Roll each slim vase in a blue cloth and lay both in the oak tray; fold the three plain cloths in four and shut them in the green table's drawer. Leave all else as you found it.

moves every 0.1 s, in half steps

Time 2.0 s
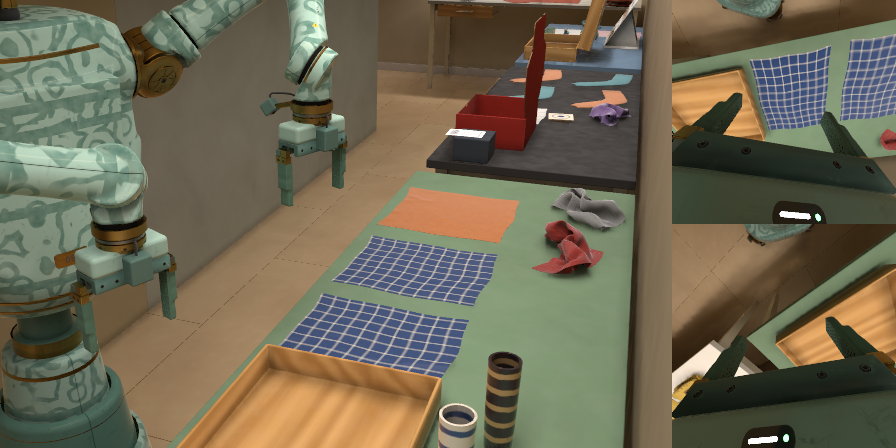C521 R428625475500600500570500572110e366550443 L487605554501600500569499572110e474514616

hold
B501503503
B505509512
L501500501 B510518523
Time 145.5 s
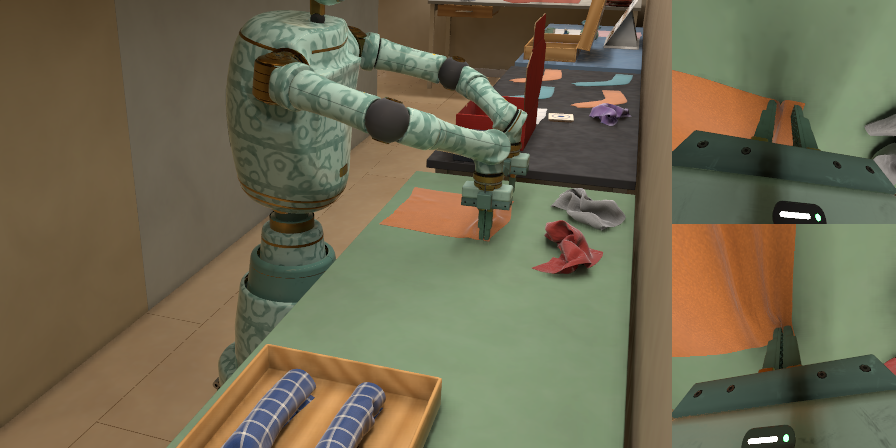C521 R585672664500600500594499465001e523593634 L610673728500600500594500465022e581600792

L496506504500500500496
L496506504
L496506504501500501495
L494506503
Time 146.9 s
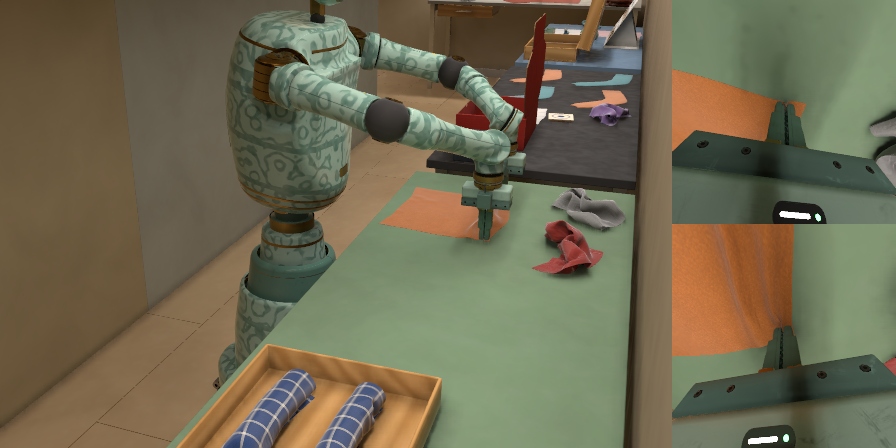C521 R585672664500600500594500465001e523593634 L608673729500600499594499465002e581600794

R493490501 L493492504
R487476504 L489476506
R483464509 L486462506
R479458510 L482456510
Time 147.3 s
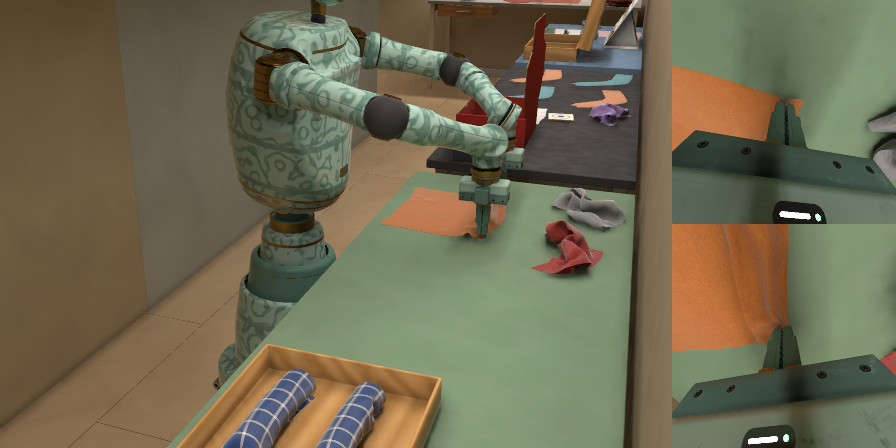C521 R582668665500600499594499465001e522590632 L606669730500600499594499465002e582597796

R475456511 L477454511
R470456513 L473456513501500501500e506464520
R463456517501500501500 L466456514
R456458518 L460458517
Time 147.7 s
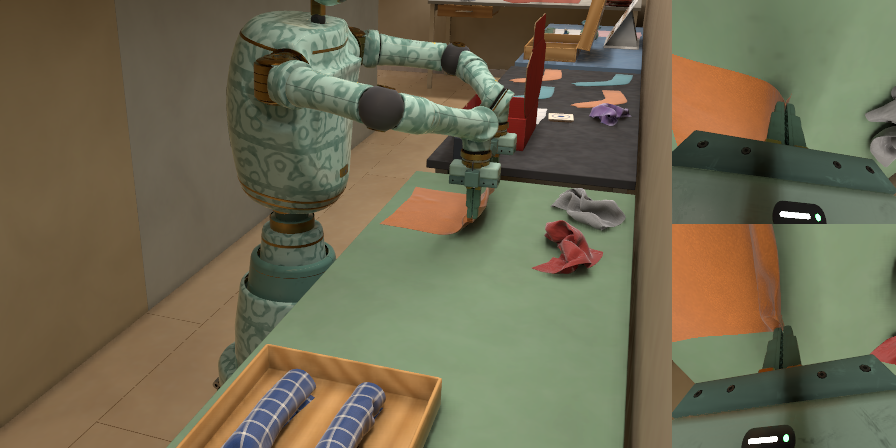C521 R576658668500600500594499465001e519585627 L600659732500600500594500465002e583590801

R453464521 L459464518
R451472521 L458472520
R448476521 L455478520
R445482524 L452482520
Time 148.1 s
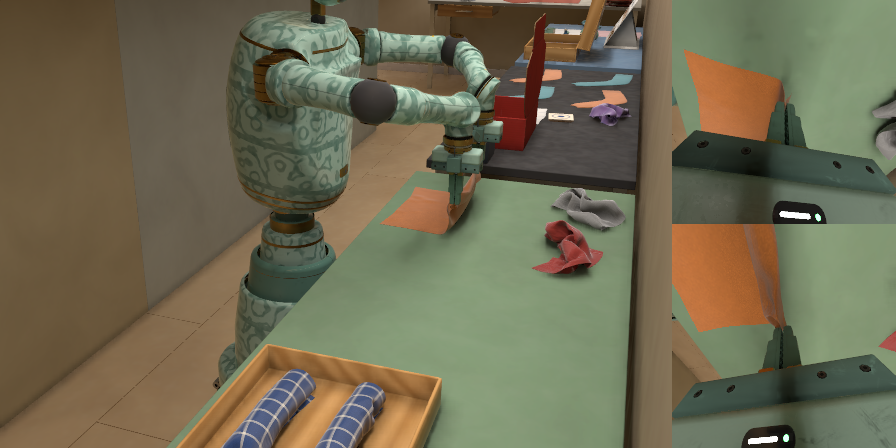C521 R566652672500600500594499465001e515581623 L591653736500600499594500465002e583585806

R443488526 L451488521
R445496524 L451496521
R445506524 L452506520
R445516524501500501500 L452514520
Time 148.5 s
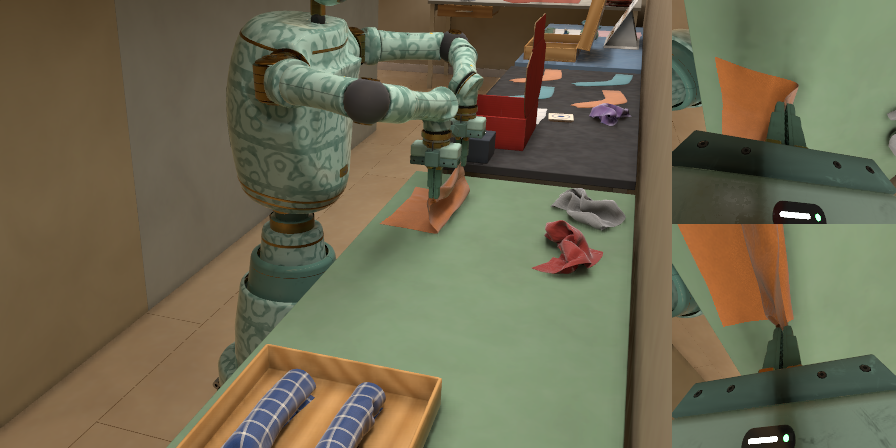C521 R554651677500600499594499465001e512581621 L581652740500600499594500465002e582584811

R448522524 L452522520
R451524521 L456526518
R453526521 L460528517
R458528520 L463528514
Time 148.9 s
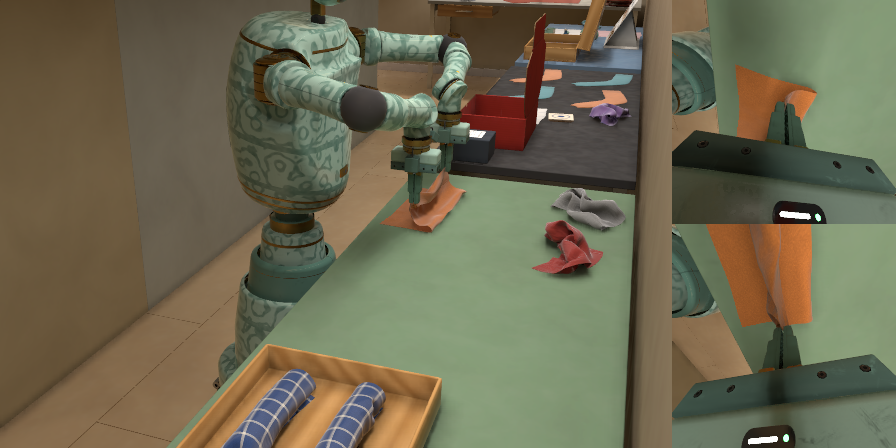C521 R543656682500600500594500465001e510584620 L571657744500600500594500465002e581587813

R462532518 L466530514
R465532516 L468532513
R470528513 L475528511
R475526511 L477526509
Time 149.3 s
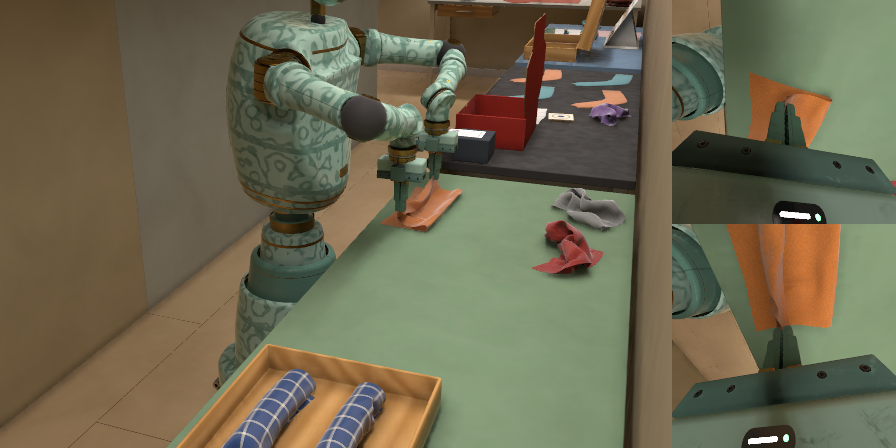C521 R536663685500600499594500465001e510589620 L565664747500600500594500465002e581591814

R476526510 L480524509
R480522509 L482524507
R483518506 L484520507
R486514506 L487514504
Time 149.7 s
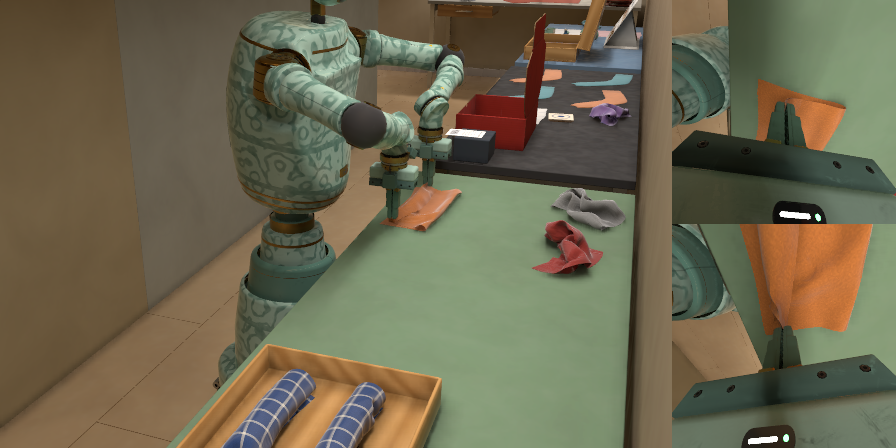C521 R532668687500600500594500465001e510593621 L561668748500600500594500465002e580595815

R492508503 L494508503
hold
R500500500
hold
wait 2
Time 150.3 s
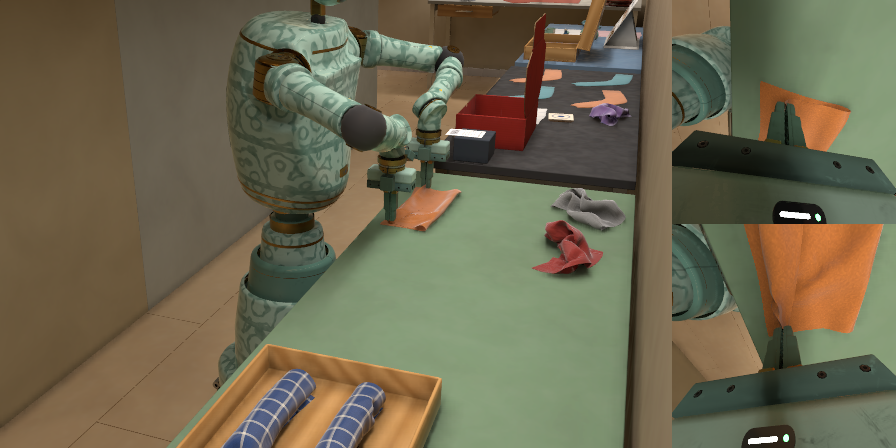C521 R531669687500600500594500465001e510594621 L560670749500600500594500465002e580596815

R508484497 L508484497
R520466494 L520468494
R528454491 L530456490
R534450489 L533454490
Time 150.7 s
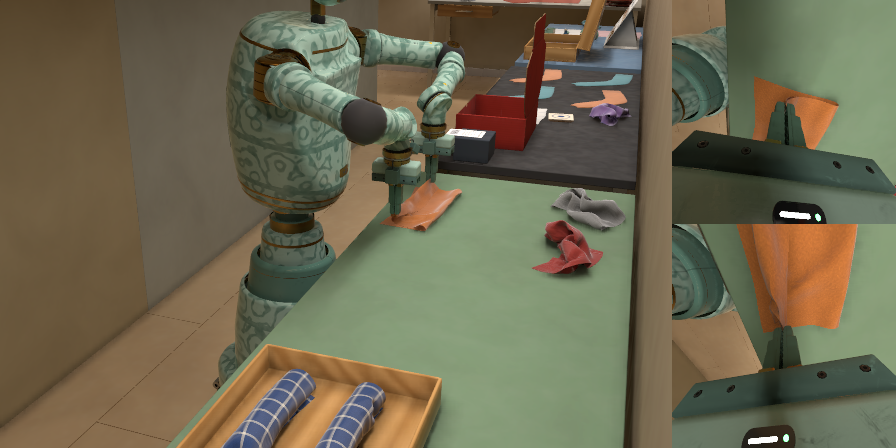C521 R534663686500600500594500465001e511590621 L564664747500600500594500465002e580591815

R535448487 L535452487
R535448487 L535452487
R537448486 L535454487
R537448486 L537458486
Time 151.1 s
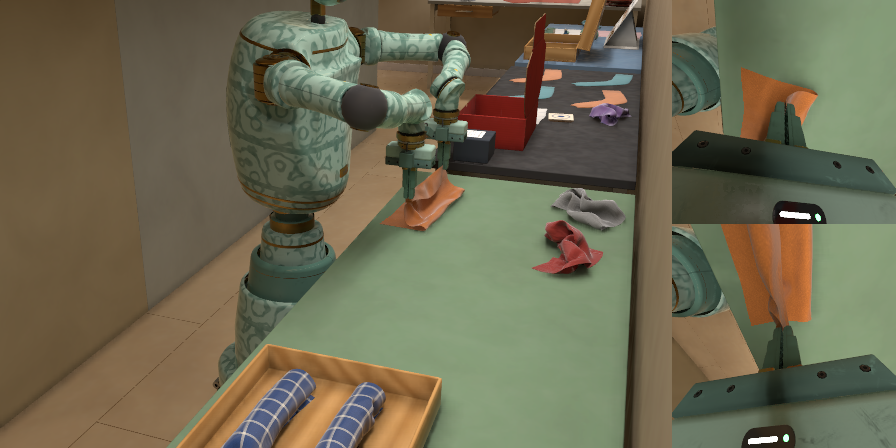C521 R542652683500600500594500465001e511582620 L572654745500600500594500465002e581585814

R537450486 L537460486
R540454486 L540464486
R540466486 L540474486
R540482486 L535486487
